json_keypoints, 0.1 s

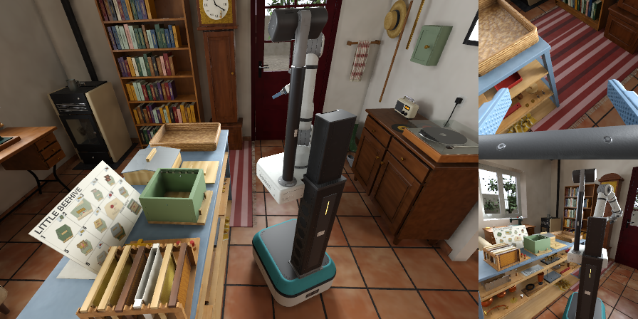R 503 -117 1180, 71 41 -57, 50 -86 -1, 110. Base. Camera -785 653 1647, 79 -29 -55, -36 -93 -4
{"arm": {"points": [418.2, -166.4, 1248.9, 470.3, -60.5, 1180.3, 535.6, -172.9, 1179.6]}, "base": [0.0, 0.0, 0.000]}

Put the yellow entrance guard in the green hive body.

{"arm": {"points": [413.6, -169.6, 1250.2, 466.1, -63.6, 1182.2, 531.3, -176.1, 1181.5]}, "base": [29.1, 9.6, 0.149]}
